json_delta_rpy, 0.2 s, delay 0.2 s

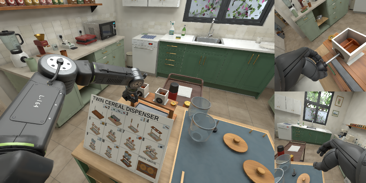R 573 -331 454, 38 41 -83, 90 -35 24, 27, tips 13 20 104, 20 59 106, 5 59 106, -9 33 56, -18 32 50. L 632 289 188, 19 -29 -94, -18 -95 26, 27, tips 12 -18 104, 19 -59 105, 4 -56 105, -9 -36 47, -18 -35 43. Base. Head 25 36. Camera 134 36 655, 73 34 -59, 42 -91 0

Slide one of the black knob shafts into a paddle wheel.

{"right": {"position": {"x": 0.4, "y": -0.1, "z": -0.2}}, "left": {"position": {"x": 15.4, "y": -2.1, "z": 0.2}, "rotation": {"roll": 0.0, "pitch": 0.1, "yaw": -0.4}, "grip": 0.15}}
